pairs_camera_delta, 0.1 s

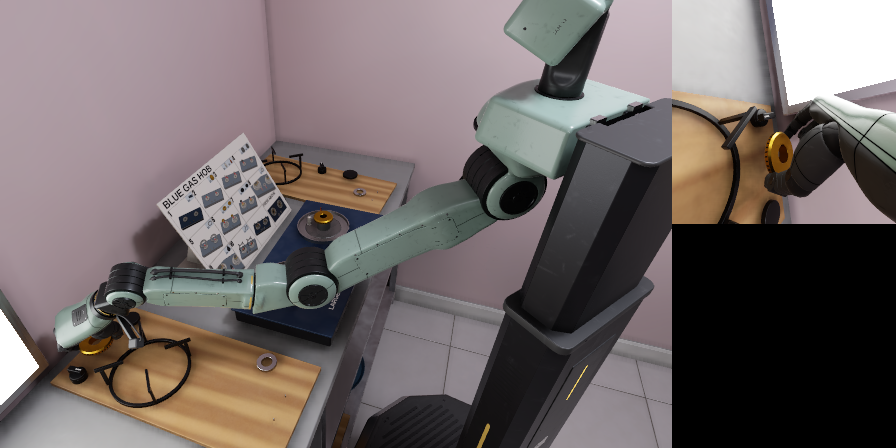R -537 259 971, -18 44 88, -93 22 -30, 42, tips 20 14 149, 20 97 150, 8 54 76, -14 51 68. Base. Camera 865, 1 -80 -61

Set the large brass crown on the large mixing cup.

position x=+1 y=-17 z=-14 rotation rx=+0.0 ry=+0.1 rz=-0.1 grip=-15 thumb thumb_x=+2 thumb_y=+32 thumb_z=-6 index index_x=+3 index_y=-32 index_z=-6 middle middle_x=+0 middle_y=+0 middle_z=+0 ring ring_x=+0 ring_y=+0 ring_z=+0 | base forward=+0 left=+0 turn_left=+0.0
